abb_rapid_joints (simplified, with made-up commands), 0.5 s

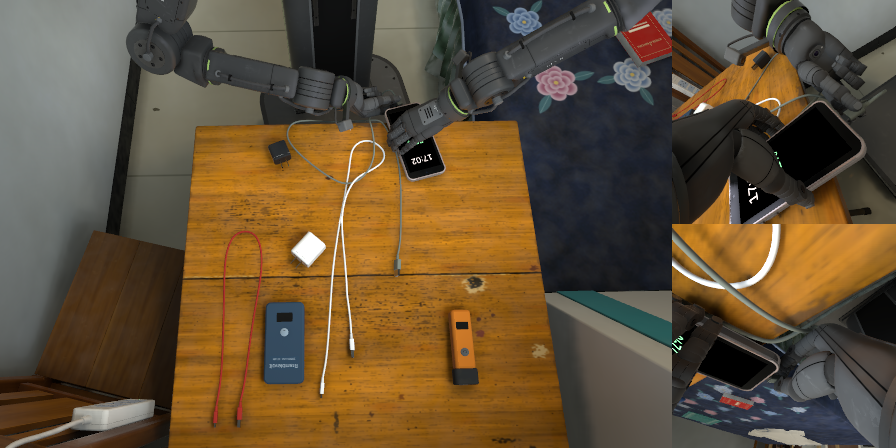R joints 0 34 -58 119 53 -51 148, 230 61 660, 4 100 -7, -22 -6 -97, 0, tips 8 35 104, 19 44 106, 9 49 105, -9 36 47, -18 35 42. L joints 78 45 -124 120 68 -23 -8, 313 71 669, -8 0 -100, -4 100 0, 73, tips 11 4 105, 17 -81 105, 2 -82 105, -11 -83 102, -23 -74 92. Torso joints 610. Base. Camera 769 -194 1551, -33 8 -94, 23 97 0
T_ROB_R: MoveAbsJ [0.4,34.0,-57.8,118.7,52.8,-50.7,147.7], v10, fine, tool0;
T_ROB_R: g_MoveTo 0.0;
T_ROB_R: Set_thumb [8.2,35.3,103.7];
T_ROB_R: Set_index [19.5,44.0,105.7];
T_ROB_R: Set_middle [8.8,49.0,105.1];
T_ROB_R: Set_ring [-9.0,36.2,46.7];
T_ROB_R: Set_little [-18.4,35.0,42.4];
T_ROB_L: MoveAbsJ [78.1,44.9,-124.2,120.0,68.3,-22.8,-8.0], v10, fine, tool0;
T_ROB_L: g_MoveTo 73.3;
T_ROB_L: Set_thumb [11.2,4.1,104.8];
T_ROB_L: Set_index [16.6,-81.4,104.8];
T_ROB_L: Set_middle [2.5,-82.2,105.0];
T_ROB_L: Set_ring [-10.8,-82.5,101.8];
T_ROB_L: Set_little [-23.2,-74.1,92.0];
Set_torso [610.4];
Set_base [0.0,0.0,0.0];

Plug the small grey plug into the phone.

T_ROB_R: MoveAbsJ [1.9,33.3,-57.4,118.1,55.3,-53.2,149.1], v20, fine, tool0;
T_ROB_R: Set_thumb [16.6,65.3,86.5];
T_ROB_R: Set_index [15.4,26.1,97.0];
T_ROB_R: Set_middle [3.7,33.5,97.0];
T_ROB_R: Set_ring [-9.2,36.5,46.6];
T_ROB_R: Set_little [-18.1,35.0,42.4];
T_ROB_L: MoveAbsJ [77.3,44.9,-123.9,120.3,66.9,-23.2,-6.8], v10, fine, tool0;
T_ROB_L: g_MoveTo 58.2;
T_ROB_L: Set_thumb [13.9,-33.2,103.8];
T_ROB_L: Set_index [17.0,-58.8,104.8];
T_ROB_L: Set_middle [3.5,-71.1,105.1];
T_ROB_L: Set_ring [-10.6,-76.7,103.1];
T_ROB_L: Set_little [-23.2,-74.2,92.3];
